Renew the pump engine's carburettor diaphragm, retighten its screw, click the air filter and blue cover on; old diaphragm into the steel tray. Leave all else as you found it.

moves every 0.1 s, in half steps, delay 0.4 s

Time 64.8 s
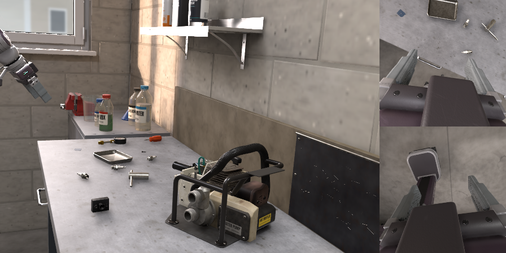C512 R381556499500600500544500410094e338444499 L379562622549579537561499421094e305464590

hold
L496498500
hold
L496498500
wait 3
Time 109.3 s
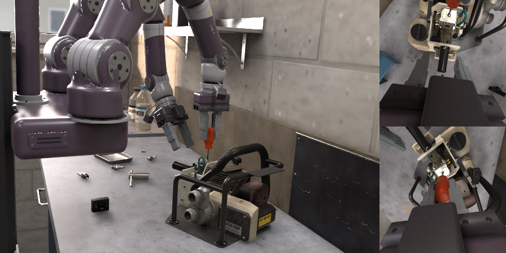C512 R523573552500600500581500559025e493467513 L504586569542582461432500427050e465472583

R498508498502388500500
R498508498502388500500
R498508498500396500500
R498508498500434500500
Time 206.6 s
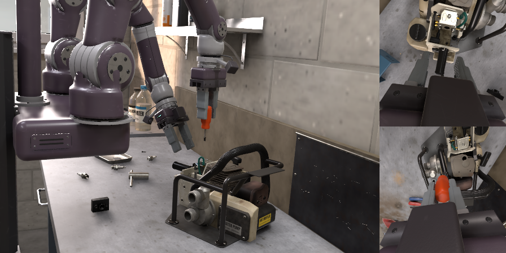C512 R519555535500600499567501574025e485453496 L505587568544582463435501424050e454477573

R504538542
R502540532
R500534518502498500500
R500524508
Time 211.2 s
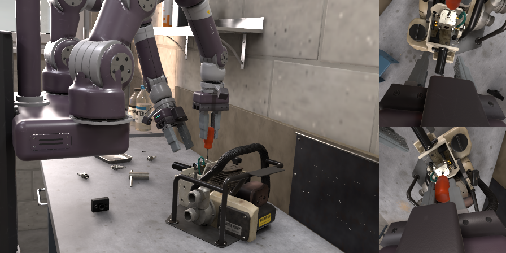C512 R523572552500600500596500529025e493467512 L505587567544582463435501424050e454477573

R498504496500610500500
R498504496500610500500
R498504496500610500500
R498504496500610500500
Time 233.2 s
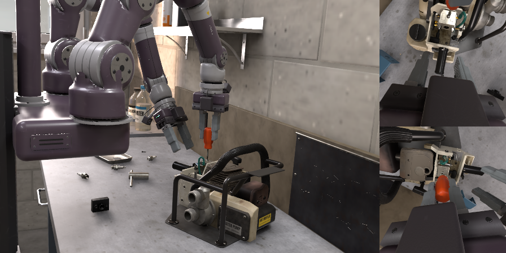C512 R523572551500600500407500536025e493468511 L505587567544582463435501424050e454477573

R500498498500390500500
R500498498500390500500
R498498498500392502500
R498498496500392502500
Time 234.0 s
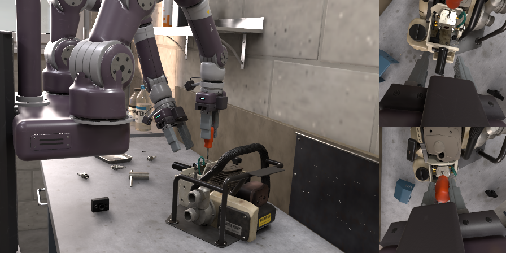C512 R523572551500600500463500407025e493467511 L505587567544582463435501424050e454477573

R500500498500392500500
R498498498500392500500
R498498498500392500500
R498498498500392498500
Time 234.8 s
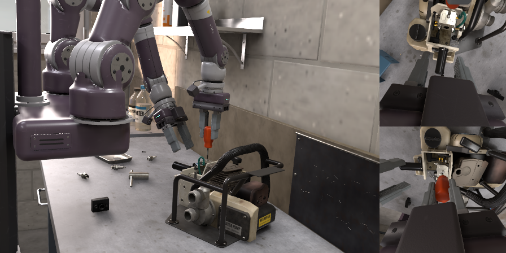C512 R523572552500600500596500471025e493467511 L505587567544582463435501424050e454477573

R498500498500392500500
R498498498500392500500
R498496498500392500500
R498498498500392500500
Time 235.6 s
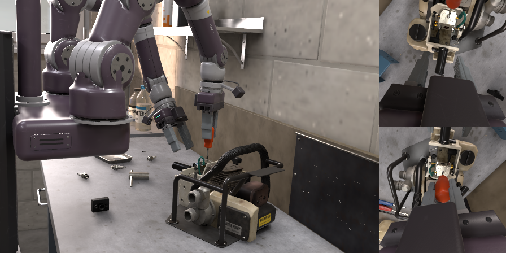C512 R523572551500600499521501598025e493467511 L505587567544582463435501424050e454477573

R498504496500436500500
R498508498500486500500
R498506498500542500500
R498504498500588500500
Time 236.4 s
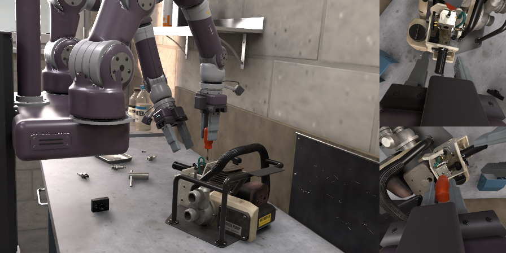C512 R523573551500600500465500594025e493468511 L504587567544582463435501424050e454477573

R500504498500612500500
R500504498500610500500
R498504496500610500500
R498504496500610500500
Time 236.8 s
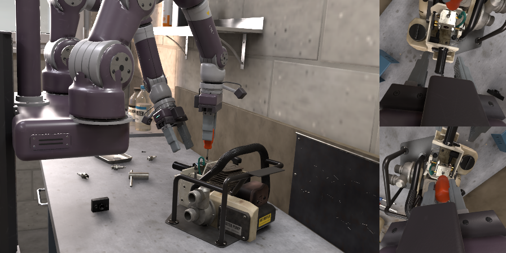C512 R523573551500600500545500589025e493468511 L505587567544582463435501424050e454477573

R500504496500612500500
R498504496498610500500
R498504496498610500500
R498504496500610500500
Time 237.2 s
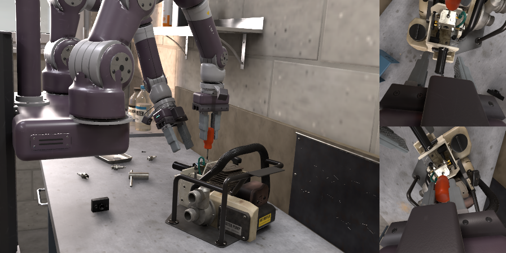C512 R523573552500600501596500527025e493468511 L505587567544582463435501424050e454477573

R498504496500612500500
R498504496500612502500
R498504496502610502500
R498504496500610500500
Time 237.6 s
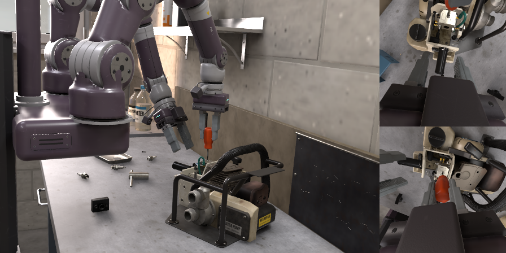C512 R523573552500600500586500448025e493468511 L505587567544582463435501424050e454477573

R496504496500612500500
R496504496500612500500
R496504496500610502500
R498504496502610502500
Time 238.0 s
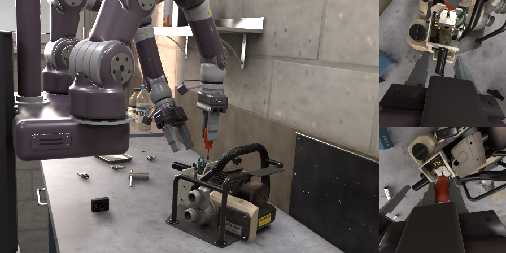C512 R523573552500600500520500402025e493468511 L505587567544582463435501424050e454477573

R498504496502612500500
R498504498500612500500
R498504498500610500500
R498504498500610500500
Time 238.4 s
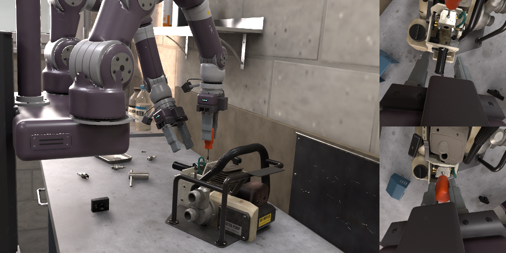C512 R523573551500600500441500419025e493468511 L505587567544582463435501424050e454477573

R498504498502612500500
R498504498502604500500
R498504498500564500500
R498504498500524500500
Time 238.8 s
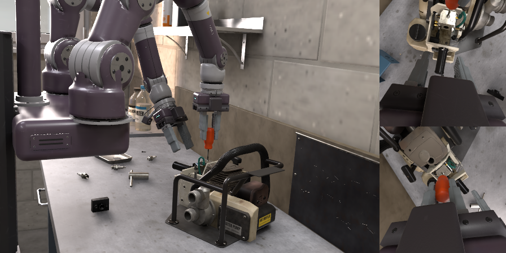C512 R523573551500600500401500489025e493468511 L505587567544582463435501424050e454477573

hold
hold
R498498498
R498494498500494500500
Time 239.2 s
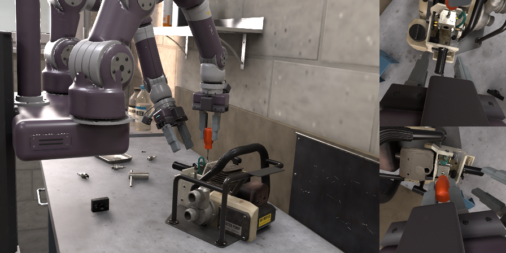C512 R523573551500600500407500537025e493468511 L505587567544582463435501424050e454477573

R498492498500456500500
R498494498500414500500
R498498498500396500500
R498498498500392500500
R498498498500392500500
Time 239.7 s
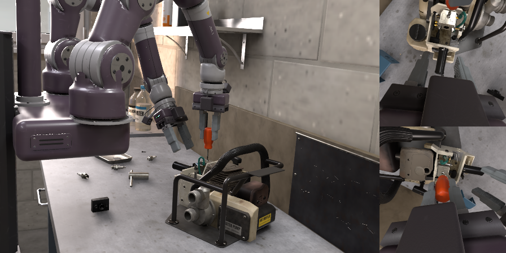C512 R523572552500600500405500531025e492467511 L505587567544582463435501424050e454477573

R500498498500392500500
R500498496500392500500
R498498496500392500500
R498498498500392500500
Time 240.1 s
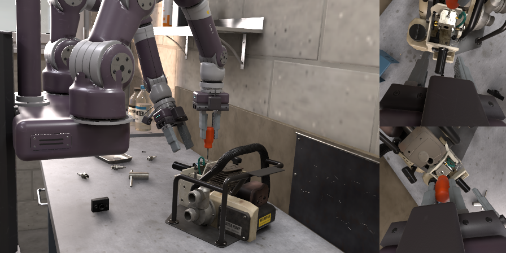C512 R523572552500600500411500455025e492467511 L505587567544582463435501424050e454477573

R498498498498390500500
R498498498498392500500
R498498498500392500500
R498498498500392500500
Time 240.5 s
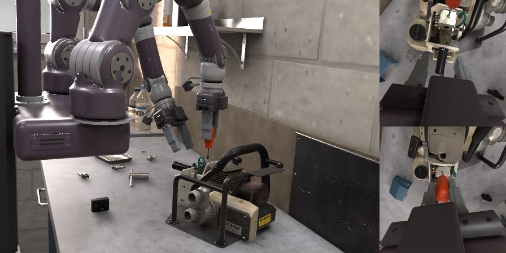C512 R523572551500600501473501404025e493467511 L505587567544582463435501424050e454477573

R498500498500390500500
R500500498500390500500
R500498498498392500500
R498498498498392500500
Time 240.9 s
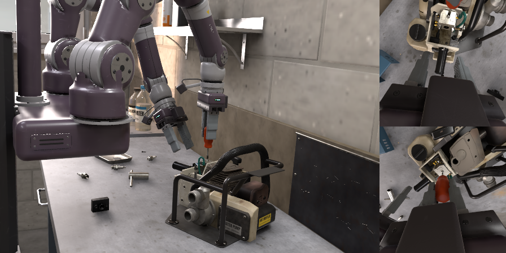C512 R523572551500600500552500415025e493467511 L505587567544582463435501424050e454477573

R498498498500392500500
R498498498500392500500
R498498496500392500500
R498498496500392500500
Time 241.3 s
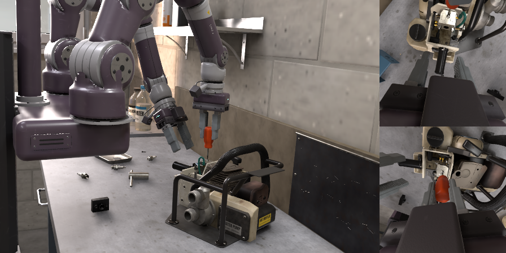C512 R523572551500600499598500481025e493468511 L505587567544582463435501424050e454477573

R500498498500390500500
R500498498500392500500
R498498498500392500500
R498498498502392500500
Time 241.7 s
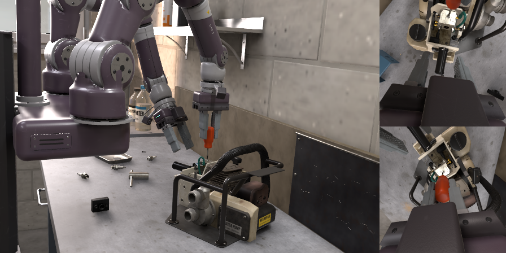C512 R523572551500600499580501559025e493467511 L505587567544582463435501424050e454477573

R498498498502390500500
R498498498500390500500
R498500498500398500500
R500504498500438500500
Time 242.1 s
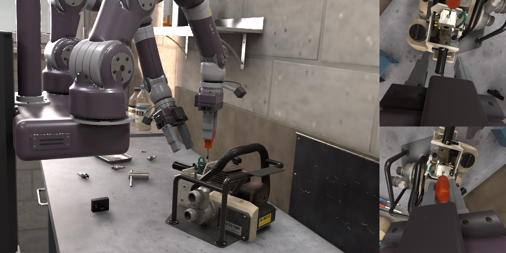C512 R523572551500600499511501599025e493467511 L505587567544582463435501424050e454477573

R500508496500486500500
R498506498500542500500
R498504498500588500500
R498504498500606500500
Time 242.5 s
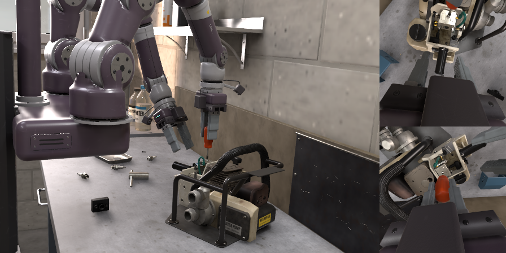C512 R523572551500600500439500579025e493468511 L505587567544582463435501424050e454477573

R498504498500610500500
R498504496500610500500
R498504496500612500500
R498504496500612500500
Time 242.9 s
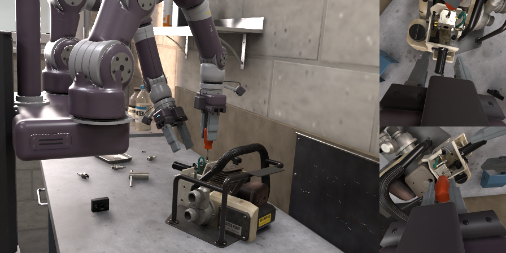C512 R523573551500600500475500597025e493468512 L505587567544582463435501424050e454477573

R498504496500610500500
R498504496500610500500
R498504496500610500500
R498504496500612500500
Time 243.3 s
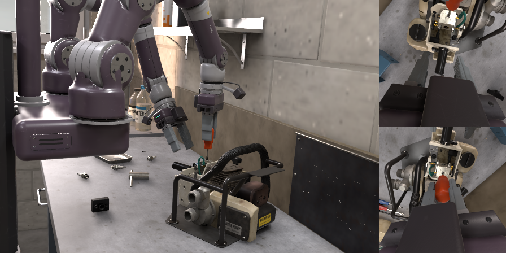C512 R523573552500600500554500584025e493468511 L505587567544582463435501424050e454477573

R498504496500612502500
R498504496500610502500
R498504496500610502500
R498504496500612500500
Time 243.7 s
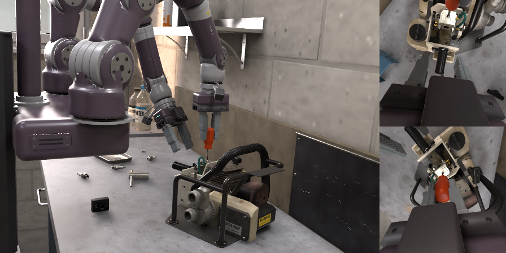C512 R523573552500600500598500517025e493468511 L505587567544582463435501424050e454477573

R498504496500612500500
R498504496500610500500
R498504496500610502500
R498504496500610502500
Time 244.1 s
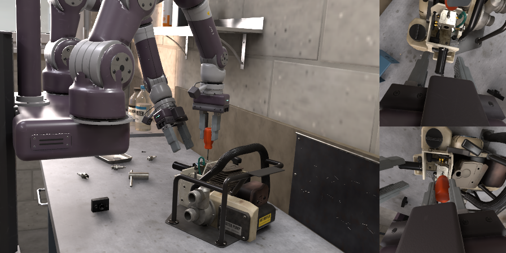C512 R523573552500600501579500439025e493468511 L505587567544582463435501424050e454477573

R496504496500612500500
R496504496500612500500
R496504496502610500500
R496504496502612502500
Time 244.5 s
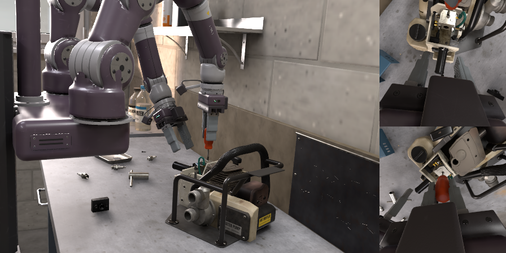C512 R523573552500600500509500400025e493468511 L505587567544582463435501424050e454477573

R498504498500612502500
R498504498500610502500
R496504498500610500500
R496504498500610500500
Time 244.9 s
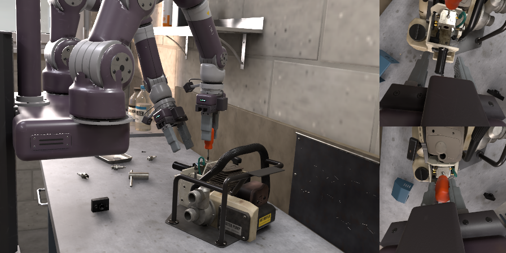C512 R523573551501600501433501426025e493468511 L505587567544582463435501424050e454477573

R498504498502602500500
R498504498502566500500
hold
R498504498500506500500
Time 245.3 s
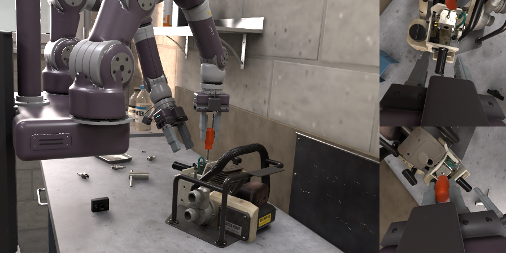C512 R523573551500600500400500500025e493468511 L505587567544582463435501424050e454477573

hold
hold
R498498498
R498494498500494500500
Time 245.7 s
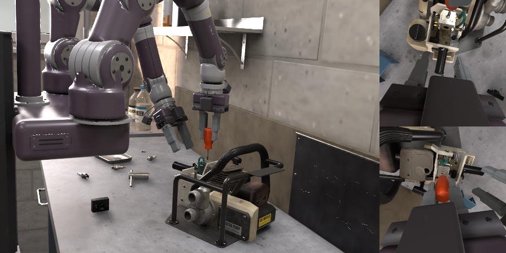C512 R523573551500600500407500537025e493468511 L505587567544582463435501424050e454477573

R498492498500454500500
R498494498500412500500
R498498498500396500500
R498498498500394500500
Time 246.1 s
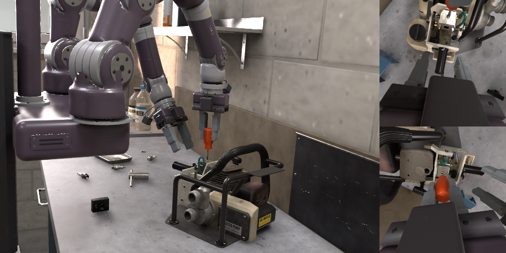C512 R523573551500600500407500536025e493468511 L505587567544582463435501424050e454477573

R498498498500392500500
R500498498500392500500
R500498498500392500500
R498498498500390500500
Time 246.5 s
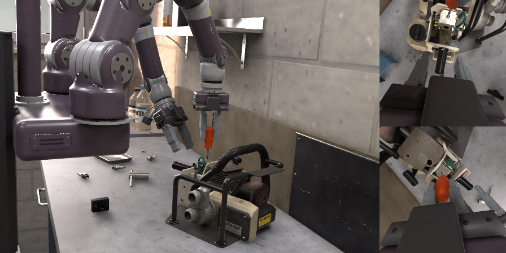C512 R523572551500600500407500464025e492467511 L505587567544582463435501424050e454477573

R498498498500390500500
R498498498498392500500
R498498498498392500500
R498500498500392500500
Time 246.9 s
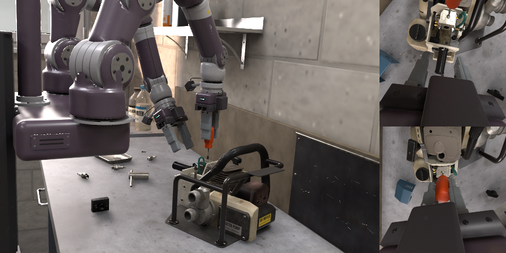C512 R523572551500600501463501407025e493467511 L505587567544582463435501424050e454477573

R498500496500392500500
R500498496500392500500
R500498498500392500500
R498498498500392500500
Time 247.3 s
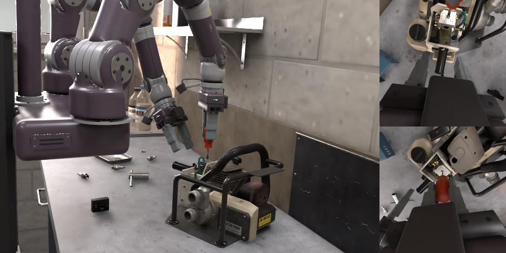C512 R523572552500600500544500410025e493468511 L505587567544582463435501424050e454477573

R498498498498390500500
R498498498498392500500
R498498498500392500500
R498498498502390500500
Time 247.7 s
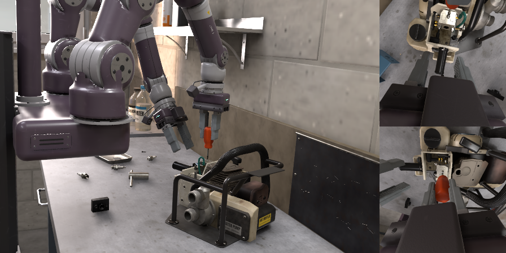C512 R523572551499600500596501471025e493468511 L505587567544582463435501424050e454477573

R500498498500390500500
R500498498500392498500
R498498498500392500500
R498498496500392500500
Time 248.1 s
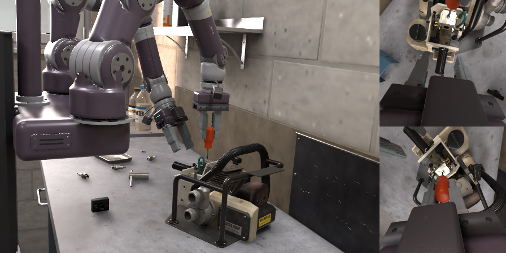C512 R523572551499600500586501551025e493468511 L505587567544582463435501424050e454477573

R498498498500392500500
R498498498500392500500
R498498498500390500500
R500500498500400500500
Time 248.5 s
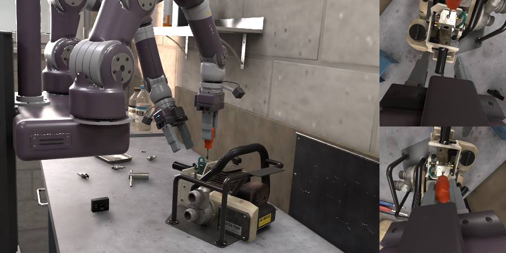C512 R523572551500600499521501598025e493468511 L505587567544582463435501424050e454477573

R500504498500438500500
R498508498502486500500
R498506498502542500500
R498504498502586500500
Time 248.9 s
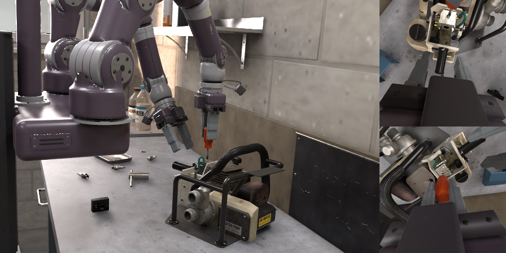C512 R523572551500600499444501583025e493468511 L505587567544582463435501424050e454477573

R498504498500606500500
R498504498500612500500
R498504498500612500500
R498504496500610500500
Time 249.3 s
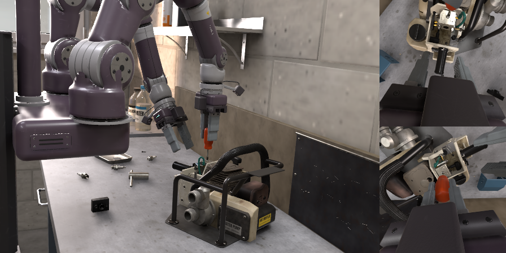C512 R523573551500600500464500593025e493468511 L504587567544582463435501424050e454477573

R498504496502612500500
R498504496500612500500
R500504498500610502500
R498504496500610502500
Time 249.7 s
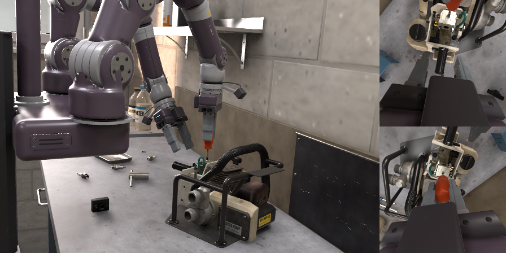C512 R523573552500600500545500590025e493468512 L505587567544582463435501424050e454477573

R498504496500612500500
R498504496500610500500
R498504496500612500500
R498504496500612500500
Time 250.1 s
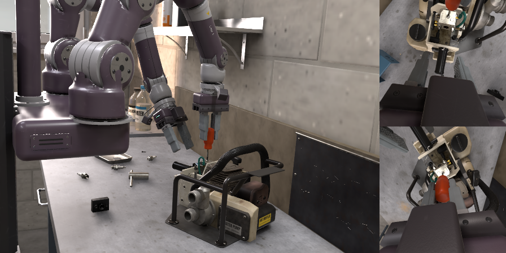C512 R523573552500600500596500527025e493468511 L505587567544582463435501424050e454477573

R498504496500610500500
R498504496500610500500
R498504496500612502500
R498504496500610502500
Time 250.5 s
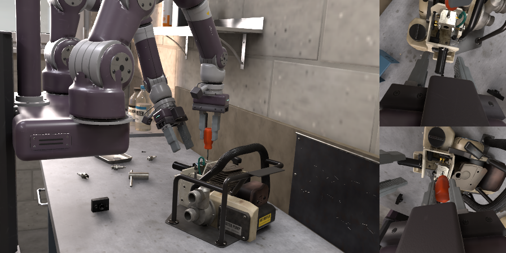C512 R523573552500600500585500447025e493468511 L505587567544582463435501424050e454477573

R498504496500610500500
R496504496500612500500
R498504496500612500500
R498504496500610500500
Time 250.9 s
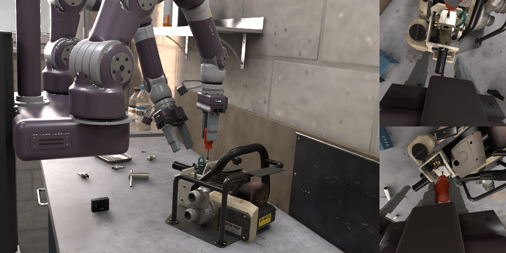C512 R523573552500600500519500402025e493468511 L505587567544582463435501424050e454477573

R498504496500610500500
R498504496502612500500
R498504496502612500500
R498504496500612500500
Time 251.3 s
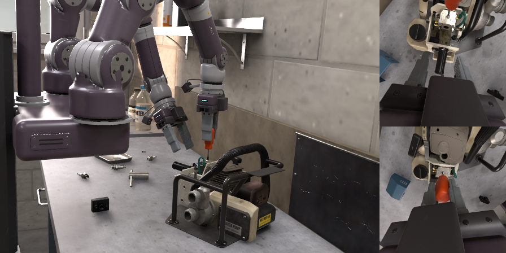C512 R523573552500600500441500419025e493468511 L505587567544582463435501424050e454477573

R498504498500610500500
R498504498500602500500
R498504498500566500500
hold
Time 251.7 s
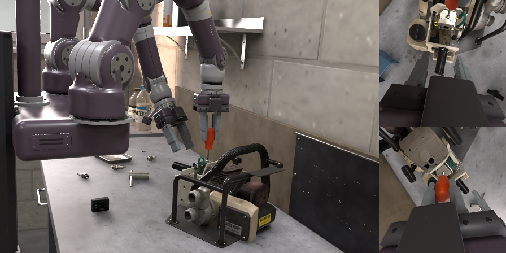C512 R523573551500600500401500490025e493468511 L505587567544582463435501424050e454477573

hold
hold
R498498498
R498494498500494500500
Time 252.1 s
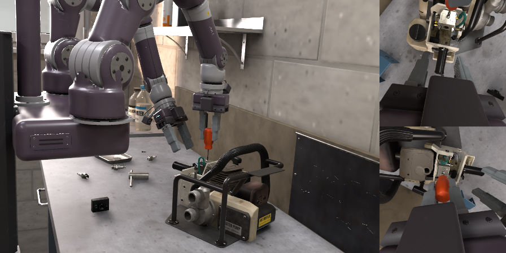C512 R523573551500600500407500537025e493468512 L505587567544582463435501424050e454477573

R498492498500456500500
R498494496500414500500
R498498496500396500500
R498498498500392500500
R498498498500392502500
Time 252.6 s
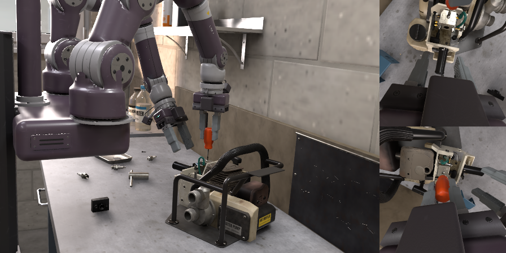C512 R523572552500600500403500523025e493468511 L505587567544582463435501424050e454477573

R498498498500394502500
R498498498500392500500
R498498498500392500500
R498498498500392500500
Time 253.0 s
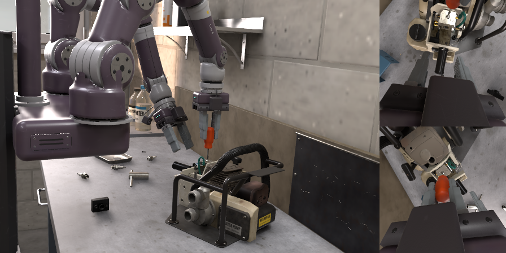C512 R523572551500600500416500446025e493467511 L505587567544582463435501424050e454477573

R500498498500392500500
R500500498500392500500
R498500498500390500500
R498498498500390500500
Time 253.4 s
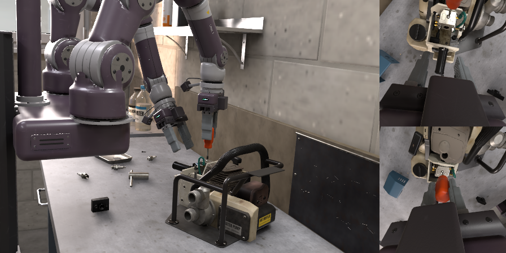C512 R523572551500600500483500401025e493467511 L505587567544582463435501424050e454477573

R498498498500392500500
R498498496500394500500
R498498496500392500500
R500498498500392498500
